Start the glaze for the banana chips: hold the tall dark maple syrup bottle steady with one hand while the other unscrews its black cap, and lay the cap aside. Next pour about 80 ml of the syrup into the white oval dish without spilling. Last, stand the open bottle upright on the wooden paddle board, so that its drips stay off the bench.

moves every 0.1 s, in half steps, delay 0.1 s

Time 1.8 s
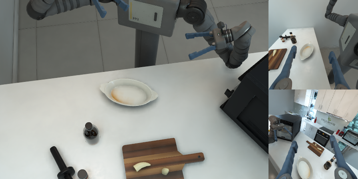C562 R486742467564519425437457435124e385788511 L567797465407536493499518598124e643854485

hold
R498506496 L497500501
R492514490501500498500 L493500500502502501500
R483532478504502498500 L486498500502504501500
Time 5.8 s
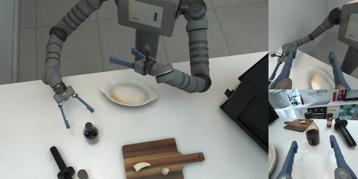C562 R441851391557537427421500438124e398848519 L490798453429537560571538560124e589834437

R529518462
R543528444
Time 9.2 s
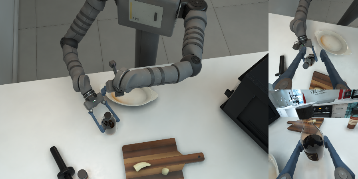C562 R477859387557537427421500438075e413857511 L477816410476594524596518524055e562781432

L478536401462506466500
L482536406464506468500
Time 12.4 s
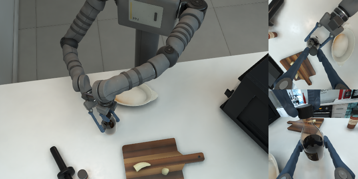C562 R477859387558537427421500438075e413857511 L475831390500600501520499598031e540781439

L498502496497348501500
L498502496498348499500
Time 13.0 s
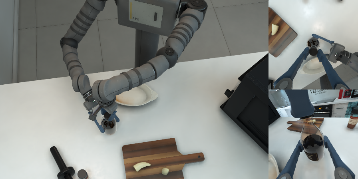C562 R477859387558538427421501438075e413857510 L475831390499600502415499552031e540783439

L502504494497348498500e503500499
L503504495497348498500e503500499
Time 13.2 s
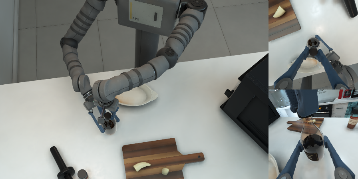C562 R477859387557538427421501438075e413857510 L475831390499600501401499514031e540783439

L503504495499348497500
L503504495499348497500
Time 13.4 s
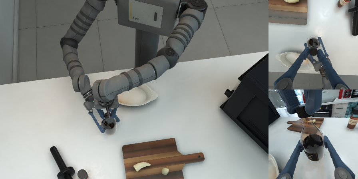C562 R477859387557538427421501438075e413857510 L475831390499600501404499474031e541783439

L503506495499348497500e497498501
L504506498499348497500
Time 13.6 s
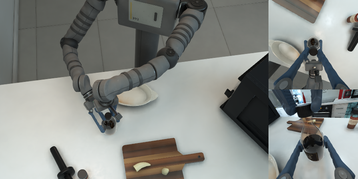C562 R477859387557538427421500438075e413857510 L475831390499600501422500438031e540783439

L504506498499348497500
L504506498499348497500
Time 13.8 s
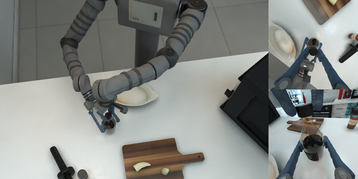C562 R477859387557537427421499438075e413857510 L475831390499600500453500412031e540783439

L504506498501348498500
L504506498501348498500e503498499
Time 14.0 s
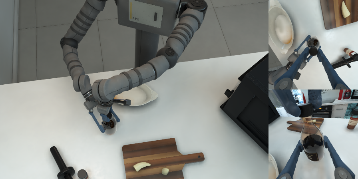C562 R477859387557537427421499438075e413857511 L475831390499600500492500400031e540783439

L504506498501348498500
L504506498498356499500
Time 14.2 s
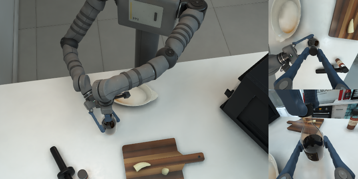C562 R477859387557537427421499438075e413858511 L475831390499600500532501405031e540783439

L503500499498394499500
L502492501500438500500
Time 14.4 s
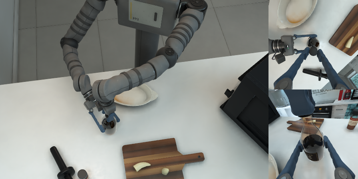C562 R477859387557537427421499438075e413858511 L475831390500600500566500424031e540783439

hold
L502492501
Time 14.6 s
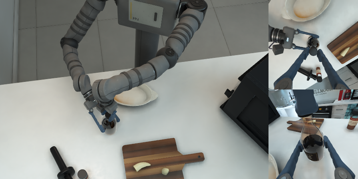C562 R477859387557537427421499438075e413858511 L475830389500600500577500436031e540783439

hold
hold
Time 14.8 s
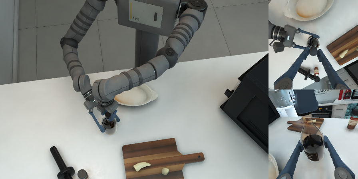C562 R477859387557537427421499438075e413857511 L475830389500600500578500438031e540782439

hold
L502488501
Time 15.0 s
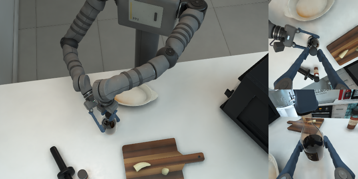C562 R477859387557537427421499438075e413857511 L475830389499600500579500438031e540782439

L504480500
L522468502500508500500
